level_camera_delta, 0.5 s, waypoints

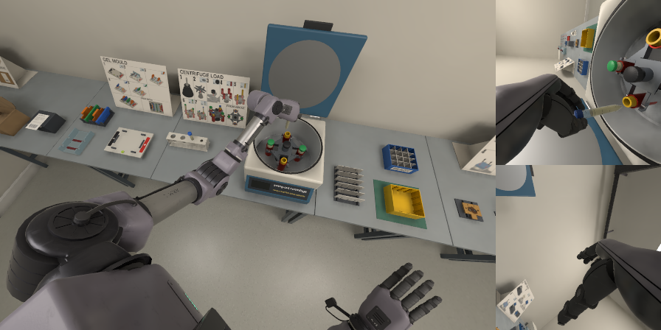R 394 537 -80, 91 24 35, 0 -83 56, 96, tips 15 -12 123, 26 105 124, 5 106 125, -16 106 122, -40 102 103. L 189 615 546, 29 71 65, -91 0 41, 14, tips 15 -32 124, 22 -60 125, 5 -62 125, -12 -42 56, -28 -39 51. Base. Camera 930, 0 90 43, 100 0 0

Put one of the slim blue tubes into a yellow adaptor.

R500500500500500500500i500500500r500500500 L522520498500507500487t502480493i499510497m500509496r500500500l500500501 B500500500
